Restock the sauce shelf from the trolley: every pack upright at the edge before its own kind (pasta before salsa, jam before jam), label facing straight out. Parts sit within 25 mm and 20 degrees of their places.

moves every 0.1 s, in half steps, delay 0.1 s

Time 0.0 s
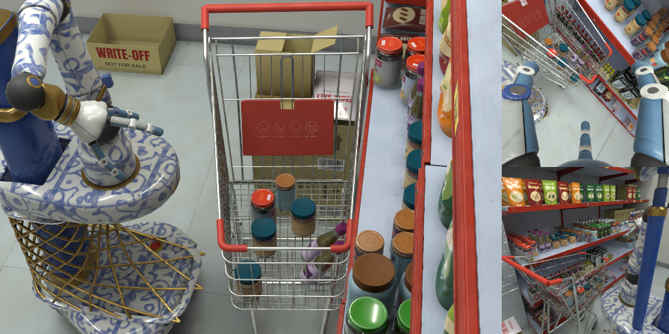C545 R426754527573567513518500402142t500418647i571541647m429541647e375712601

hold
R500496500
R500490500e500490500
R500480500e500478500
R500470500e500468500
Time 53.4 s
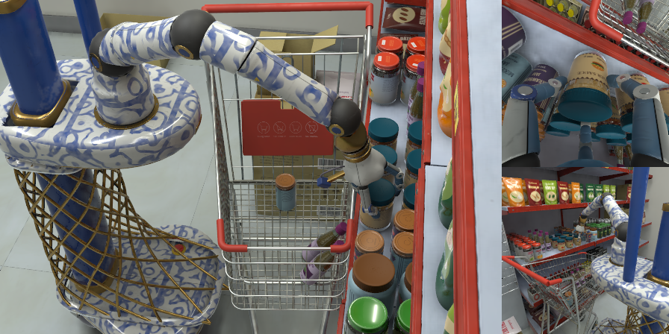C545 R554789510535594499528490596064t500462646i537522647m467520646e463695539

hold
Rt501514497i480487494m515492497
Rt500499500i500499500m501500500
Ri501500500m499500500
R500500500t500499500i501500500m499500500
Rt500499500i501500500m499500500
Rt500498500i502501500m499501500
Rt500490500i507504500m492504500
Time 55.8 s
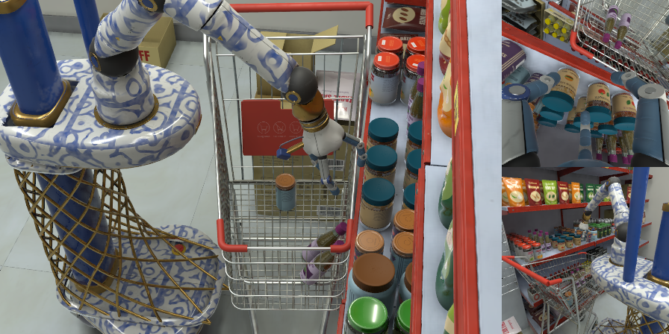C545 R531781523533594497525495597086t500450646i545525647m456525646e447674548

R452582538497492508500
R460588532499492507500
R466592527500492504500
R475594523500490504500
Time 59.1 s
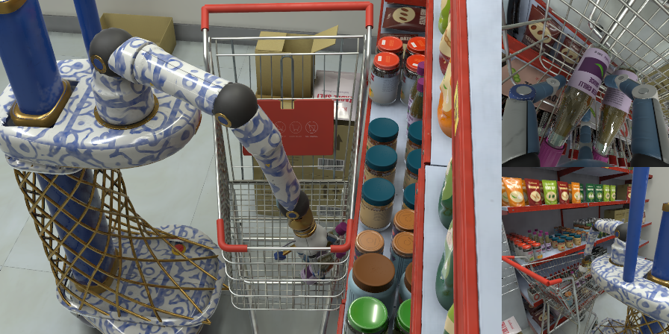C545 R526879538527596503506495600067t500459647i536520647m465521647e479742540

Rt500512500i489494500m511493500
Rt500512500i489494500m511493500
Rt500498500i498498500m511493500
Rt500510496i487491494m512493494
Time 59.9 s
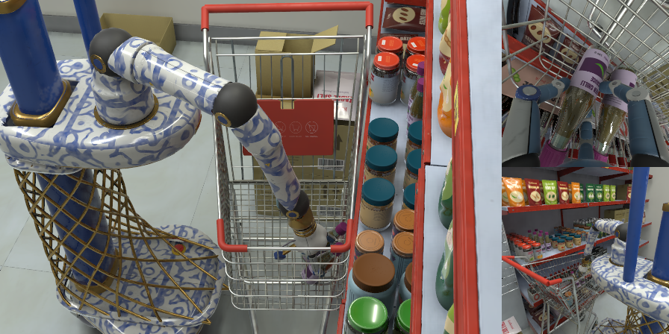C545 R526879538527596503506495600044t500467646i522519645m478517645e479742540

R500470504t500529487i478475484m525479483
R495446509t500529488i480475485m522477484
R493426512i483478487m518476486
R491406518
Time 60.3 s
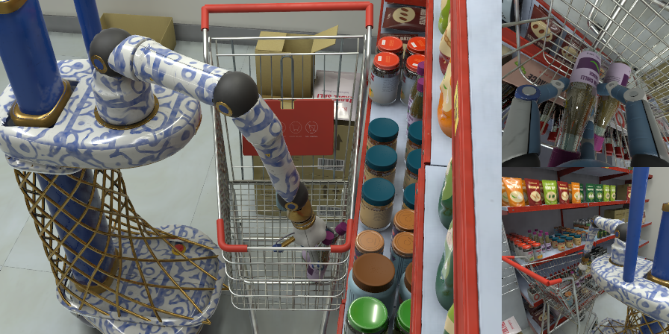C545 R525871540527596503506496600039t500466647i518516644m483517644e480735541

R491396524t500530487i484478487m516476486
R490392527500500500500
R493394528499500498500i485478488m515476487
R495394531499498494500
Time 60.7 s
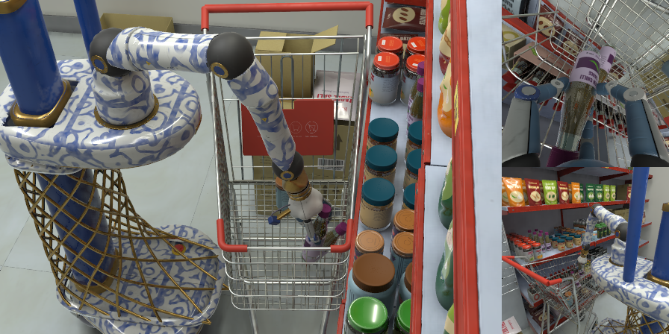C545 R523849544528596502507496600039t500465647i518515644m482516644e478714546

R497394535500498491500i486479489m514476488
R498396538501498488500
R502398541501498488500t500532486i487479489m513476487
R506400546501498488500
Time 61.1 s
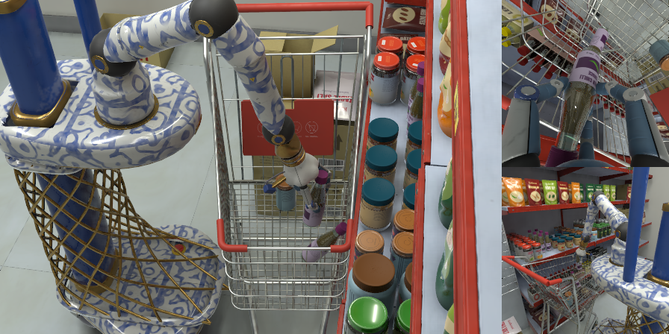C545 R523826552535594502505496600039t500464647i518514644m482515644e472694553

R511404550500498487500i489479490m512475488
R517408559498498487500
R522414565498496487500
R528420569500496487500i490479491m511475488
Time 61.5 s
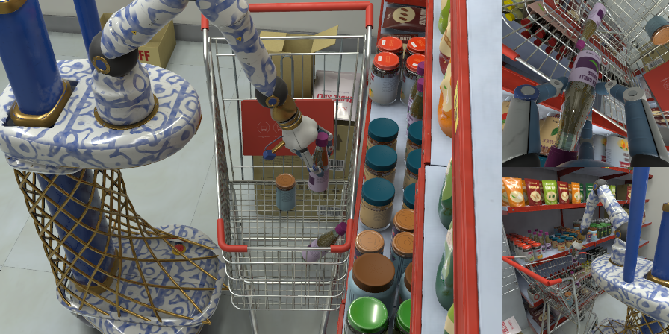C545 R526806563544590502504496600039t500464647i519513644m481514644e463678563

R532428567500498487500
R534438563499498489500i491479491m510474489
R535446554499498489500
R533456542500498491500i492478491m510475489
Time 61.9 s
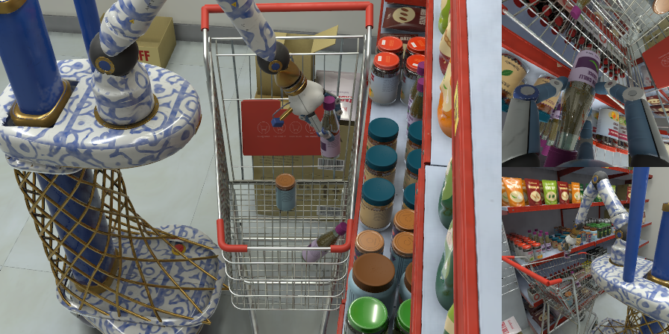C545 R535790579553585502501497600040t500463647i519512644m481513645e456669578

R525468530501500493500
R515482517500500496500
hold
hold
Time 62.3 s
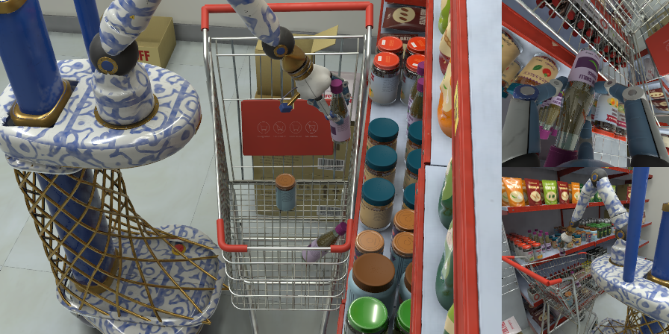C545 R539786583555583502501497600040t500463647i519512644m480513645e455668581

hold
hold
R498498501
R504494503
R514488507
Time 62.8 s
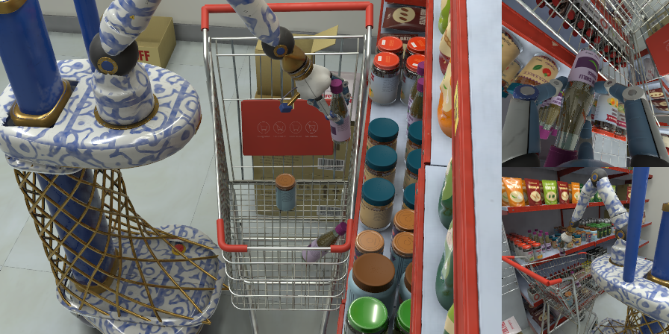C545 R539786583555583502501497600040t500463647i519511644m480513645e455668581

R531480514499500503500t500534485i492480492m511476489
R549472523500500504500
R565464534501500506500
R574460540501500511500
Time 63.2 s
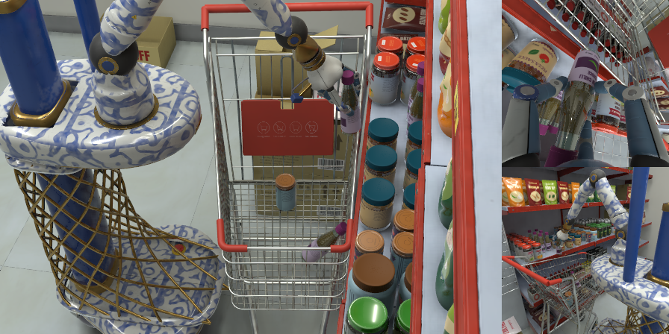C545 R547781587553585502501496600040t500463647i520511644m481513645e456668583

R577466541501500511500
R570478540502500510500
R557496533503500505500
R542514524502500504500
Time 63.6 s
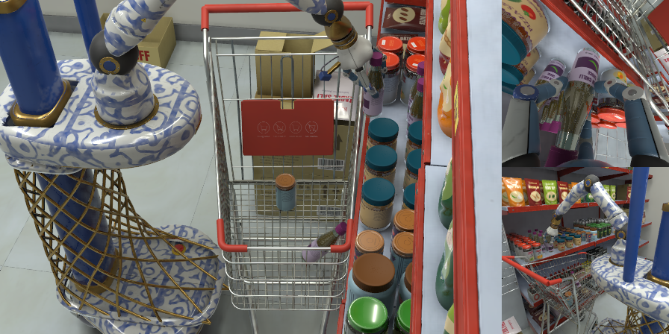C545 R562776596546589504501495600040t500463647i520511644m481513645e464674585

R530528517
R518534509
R506530504501498497500
R500522500
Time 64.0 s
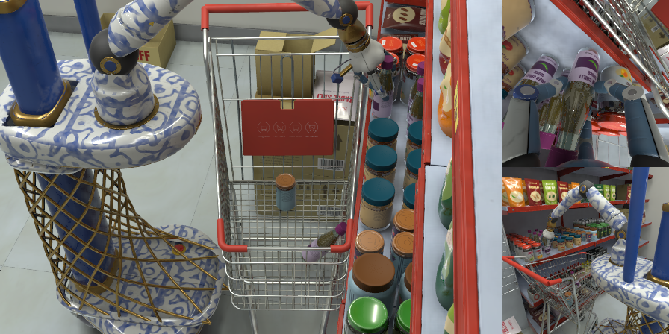C545 R568784599544589505501494600040t500463647i520511644m481513645e472682587

R499512498
R498504501
hold
hold
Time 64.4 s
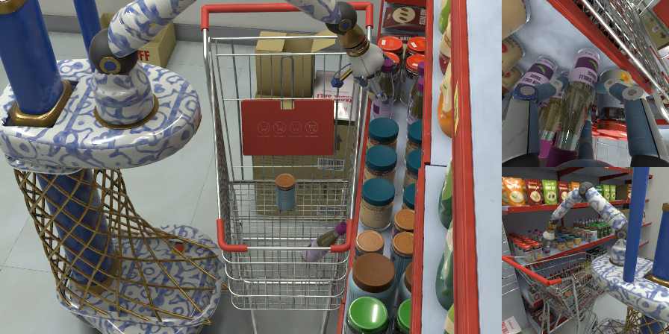C545 R568785599545589505501494600040t500463647i520511644m480513645e473683587

R500504500t500527490i491489495m511483492
R499502498t500509498i498495499m503494498
R499502498501502502500t500499500i501500500m499500500
Rt500498500i502500500m499500500
Rt500498500i503501500m498500500
Rt500498500i503501500m498500500
R499498498t500495500i507504501m493503500
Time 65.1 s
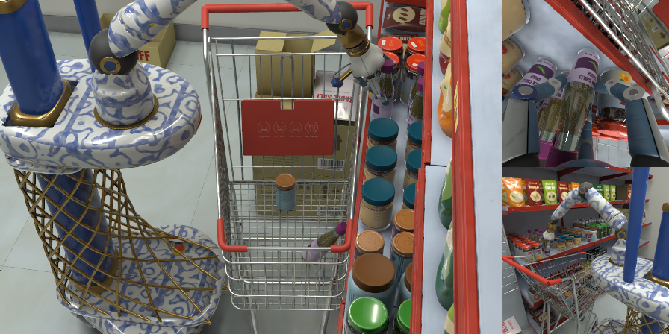C545 R568785599544589505501494600045t500460647i521513644m478515645e473683587

R501494497t500493500i512507502m485506501
R500484496t500496500i512507502m486506501
R500472491t500501500m491504501
R500454482t500504499
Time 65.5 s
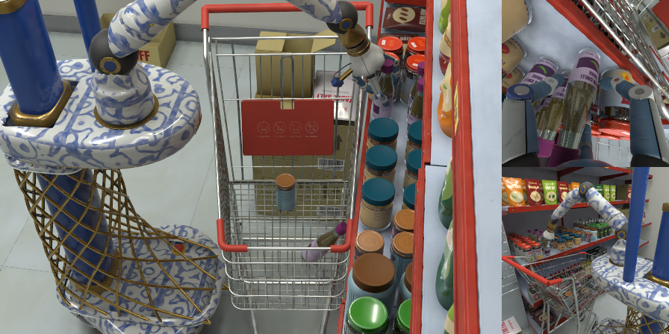C545 R568784598544589505501494600064t500454647i531518646m467520646e472682586

R500438476t500504500i502501500
R499430474t500502500
R499430474
R498436477
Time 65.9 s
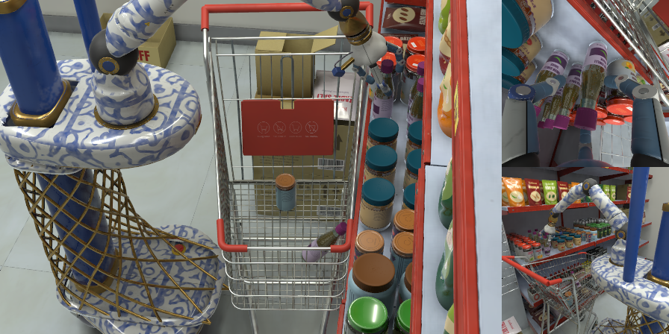C545 R568770593545589505501494600067t500459647i535520646m464521647e466676582

R492442479
R481448487501500502500
R469456495500500504500
R456474505502500508500
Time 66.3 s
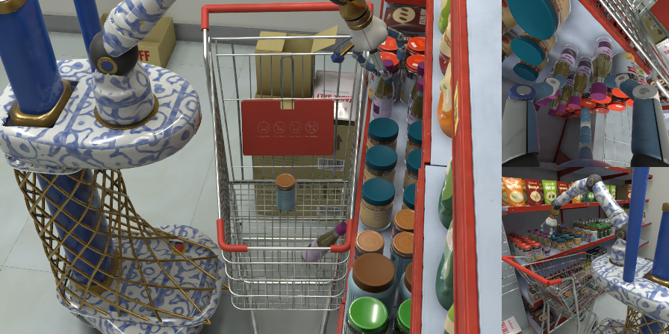C545 R565757590544590505501494600067t500459647i535520646m464521647e460671581

R447494519504502509500
R437516530509508514500
R430532540513514518500
R430544540517518521500
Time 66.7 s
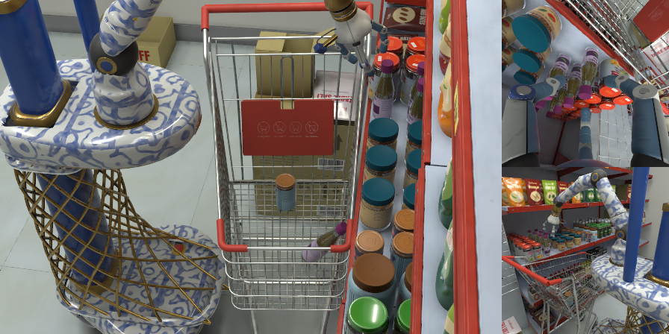C545 R555757593538592507505490599067t500459647i535520646m464521647e455668581

R437550534517522523500
R440554528518524525500
R441556526518524525500
R439560520516524524500
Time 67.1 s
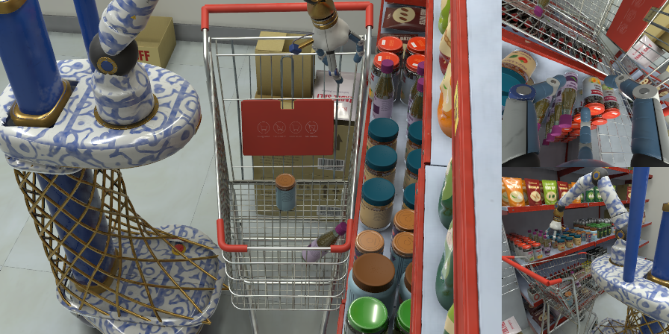C545 R540767601525596514523480595067t500459647i535520646m464521647e453667583

R439564516513526523500
R439568511512528521500
R435574508513528518500
R434580505510530513500
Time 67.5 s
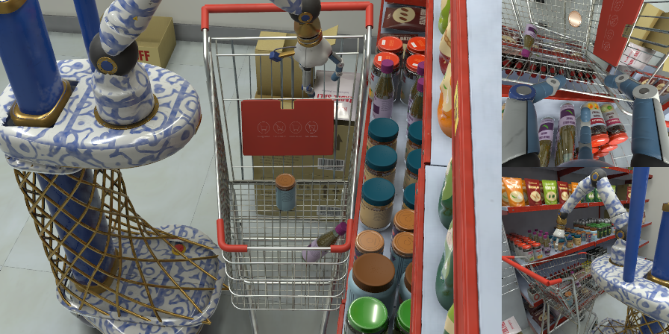C545 R526781605513597520545476586067t500459647i535520646m464521647e456668582

R436582499509532509500
R437582497506534504500
R438584496505534497500
R443588496504532494500
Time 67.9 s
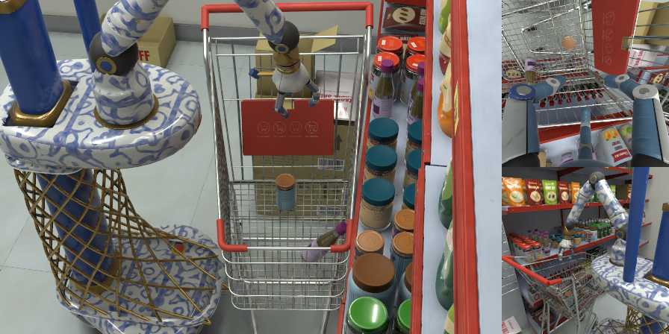C545 R512799606512596524566475571067t500459647i535520646m464521647e459671579

R451590494504532489500
R459594497502532486500
R466594498503532483500e566604424
R475598503502526481500e569628425
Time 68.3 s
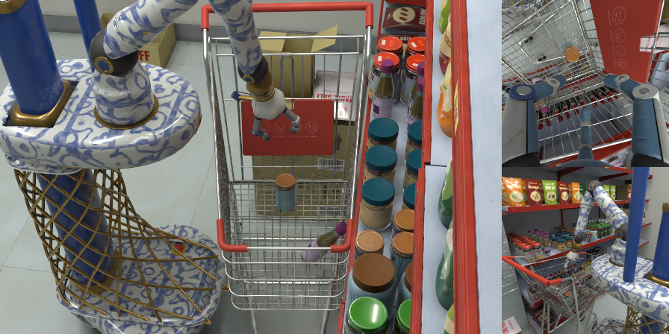C545 R501819605524595522579468552067t500459647i535520646m464521647e470683569

R484600503500518480500e565646445
R492602506497510479500e556648469
R499600507498506481500
R505592506498502486500
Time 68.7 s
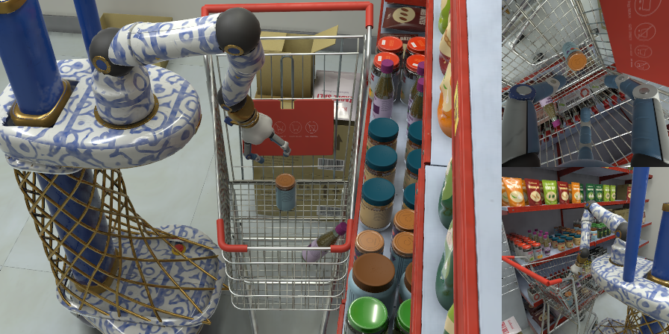C545 R498841605539590517581458540067t500459647i535520646m464521647e484712558

R511580504498500490500
R513564505497500495500
R511548504498500496500
R505526502
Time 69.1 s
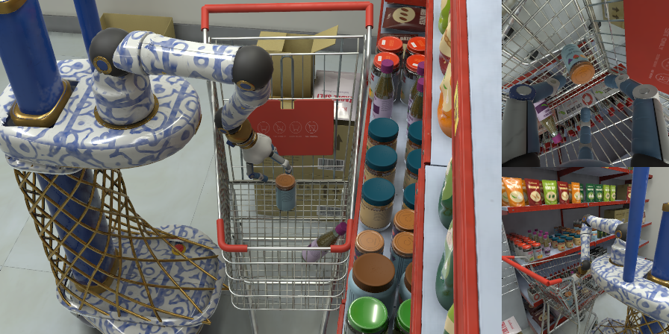C545 R499859606546588514578452540067t500459647i535520646m464521647e488733559

hold
hold
hold
R508514503503502501500t500497500i503502500m497501500
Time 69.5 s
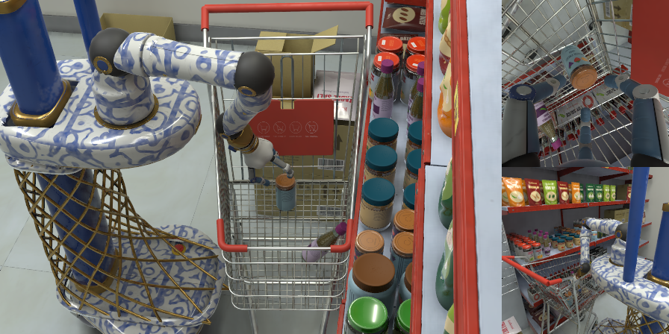C545 R500862606547587514578452540067t500459647i535520646m464521647e489737560

R515530504503506501500
R517542503503508501500m498501500e497542495
R517546503505508502500
R511546504504506500500
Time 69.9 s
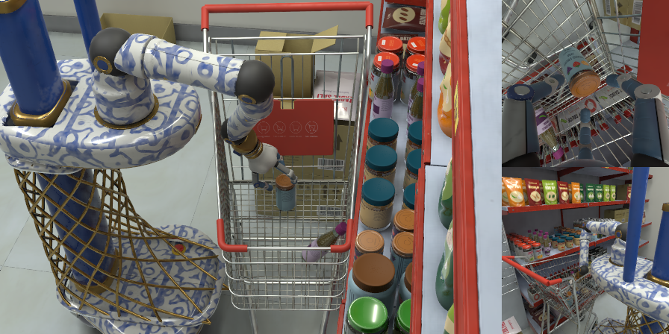C545 R503870607547587514580452535072t500456647i538522646m462522647e488745559

R504544503
R500536500
R499526498
R499514498
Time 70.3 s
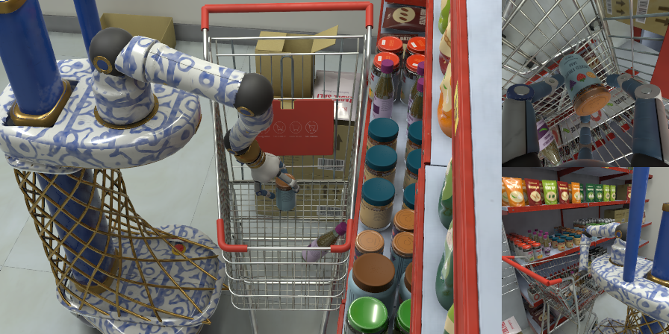C545 R504878607547587514580451534073t500456647i538522646m462522647e488751560

R500504500
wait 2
Rt500506500i495497500m505497500
Rt500511500i490494500m510494500
Rt500512500i490494500m510494500
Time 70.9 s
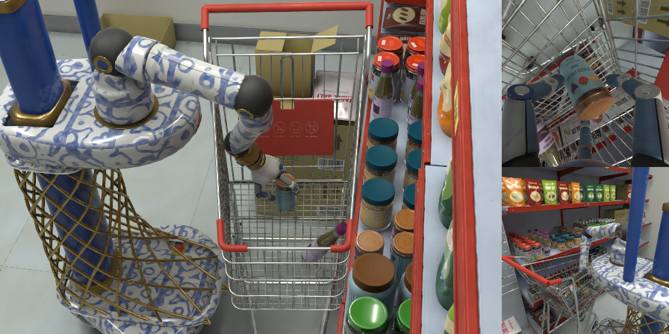C545 R504879607547587514580451534068t500458647i536521646m464521647e488753560

Rt500512500i490494500m511494500
Rt500504500i499499500m502499500
Rt500510496i486492495m514492495
Rt500520491i473485487m527484487
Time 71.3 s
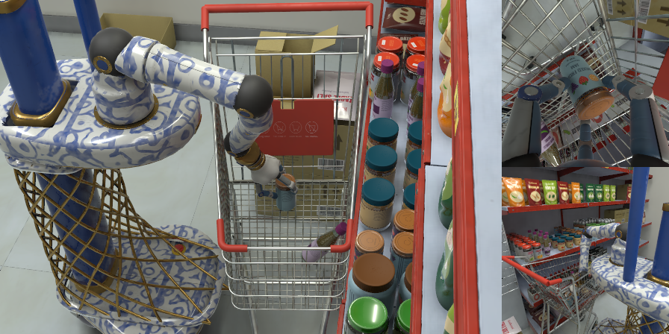C545 R504879607547587514580451534057t500466648i533519648m468519648e488753560

Rt500527487i464480480m535480480
R502492495i465481482m534481482
R506482488t500526489i466481482
R511466477500500500500t500524490m534483482
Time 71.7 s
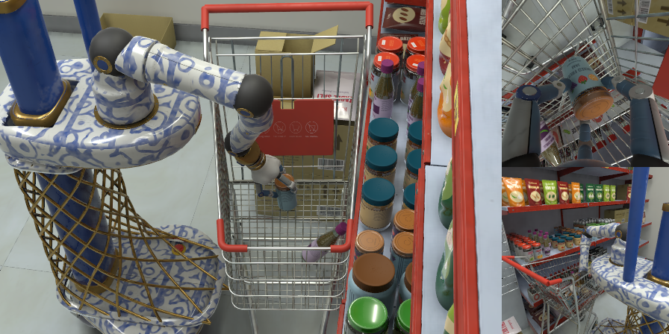C545 R504878606547587514581451534051t500469645i531517646m470516646e488751559

R514446465
R518428454e490420460
R523418445498500501500e484408461
R525414440497500504500
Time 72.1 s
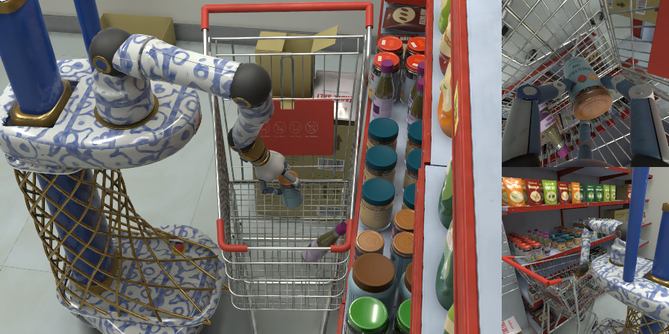C545 R508866598546587514581452534051t500469645i531516646m470516646e487740554

R524414438i465483482m534484482
R523416436499500503500
R522414434497500504500
R522414434
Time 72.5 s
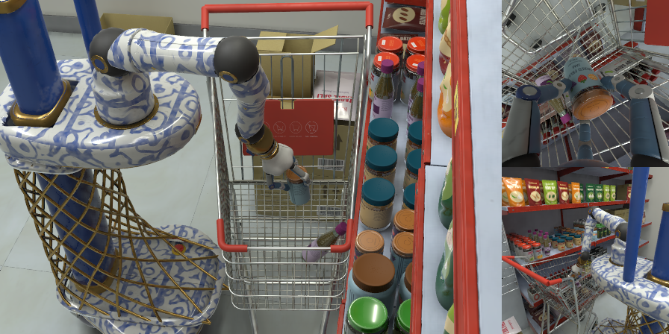C545 R513848585544589513582454534051t500469645i531517646m470516646e481718548

R521418432497500504500
R520418431497498504500i465484482m535485483
R519418429496496502500
R519420427496494502500
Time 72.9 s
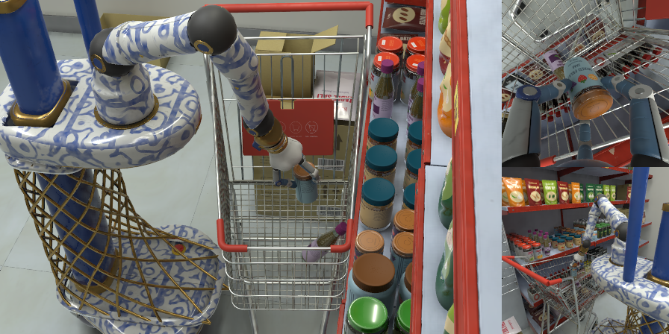C545 R517830570542590512583457536051t500469645i531517646m470516646e470698546

R518422425499494503500
R514424422499494503500
R512426419499492503500
R509430416499492503500
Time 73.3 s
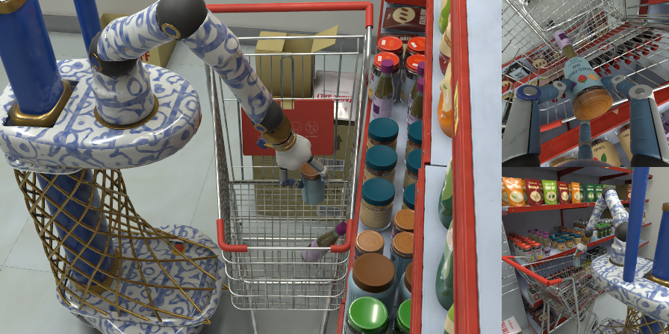C545 R521813553540591513582459541051t500470645i531517646m470516646e457686542

R507434412498494501500i464484482m535485482
R502440411498494501500e453490476
R498446406501494502500e458498476
R497450404501494502500
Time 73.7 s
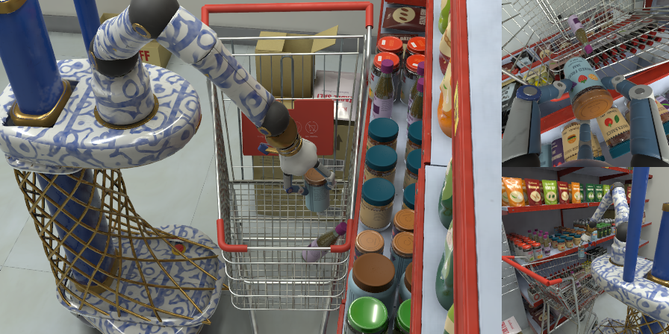C545 R522798532537592515580461546051t500470645i531517646m470517646e443681535

R498452402500492500500
R502452402500492500500t500522491i465485482m536486482
R510454400
R523456407502496499500
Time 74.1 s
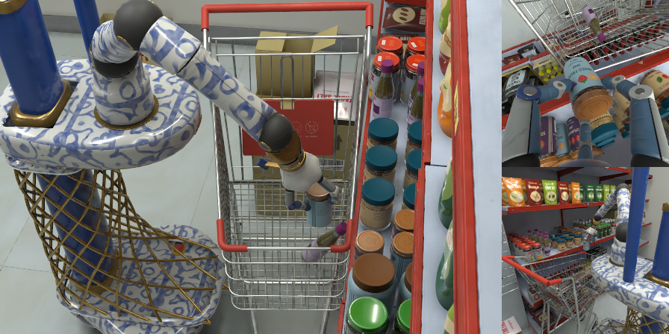C545 R522788510536592517578461549051t500470645i531517646m470517646e438685529

R536458417
R547462431
R559470452
R562480468
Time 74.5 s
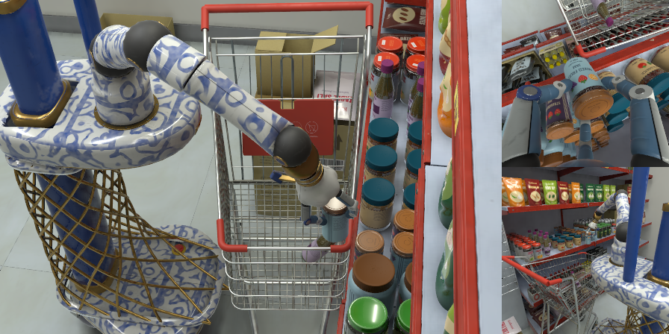C545 R530781496535592519577460550051t500470645i531517646m470517646e442692525

R556490478499502498500t500521492i464485482
R538496487
hold
R503496501
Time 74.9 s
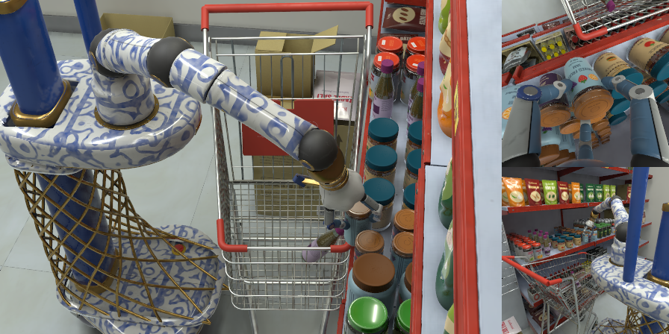C545 R540780492535592519577460550051t500470645i531517646m470517646e452702525

hold
hold
R512498497502500499500
R523498493504500498500
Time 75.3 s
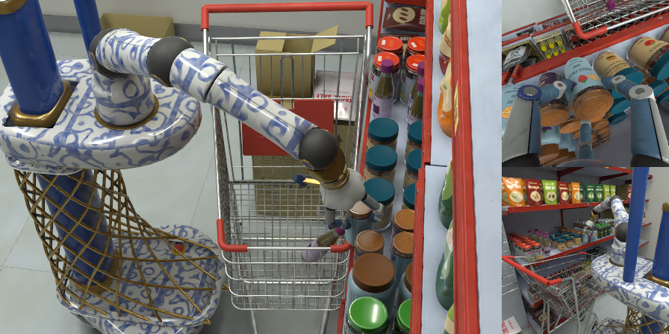C545 R540780492536591518577460550051t500470645i531517646m470517646e452701525

R528504493
R524512495501500502500
R518522496498500505500t500520492i463486481m536486481
R512526497496500506500
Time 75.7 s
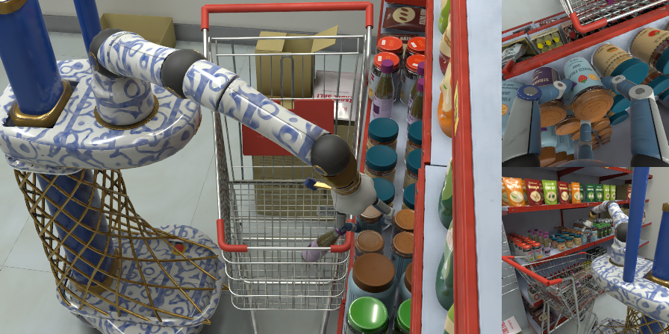C545 R546782491535592520577460549051t500470645i531517646m470517646e458709525

R504522500
R500516500496500502500
hold
hold
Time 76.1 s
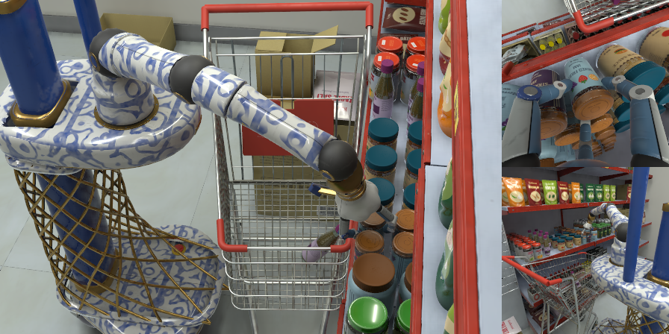C545 R547787491532593518578463550051t500470645i531518646m470517646e461713526

R498502501t500515495i472487488m527488488
Rt500505499i489496498m510496498
Rt500499500i500500501m500500501
Rt500499500i501500500m500501500
R500502500t500498500i501501500m499501500
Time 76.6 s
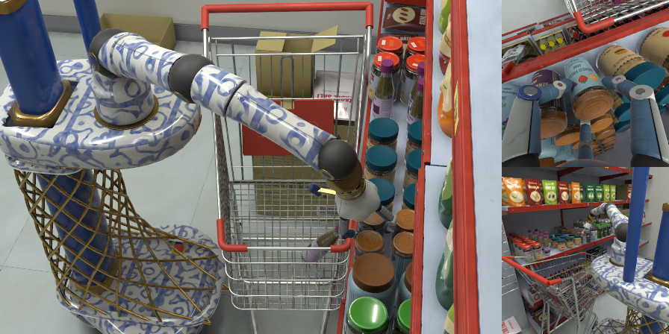C545 R547786491532593518578463550053t500469646i532518647m469518647e461713526

R500500500t500498499i501501499m499501499
Rt500493500i504502499m496502499
R497496499t500489501i508504500m492504500
R494484496t500490501i506503500m491505500
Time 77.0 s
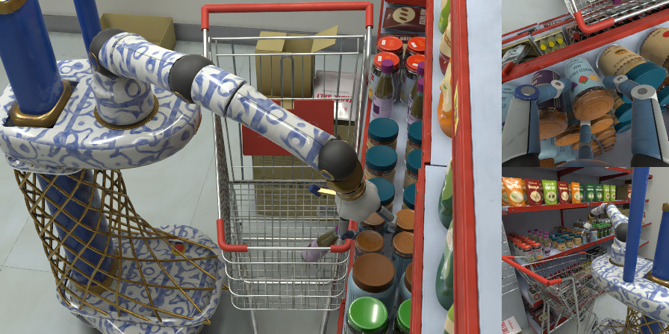C545 R547787491532593518578463550058t500466645i534520646m467519646e461713526

R490472494i503501500m492505500
R485460492m498501500
R481452492m501499500
R478452495m503499500
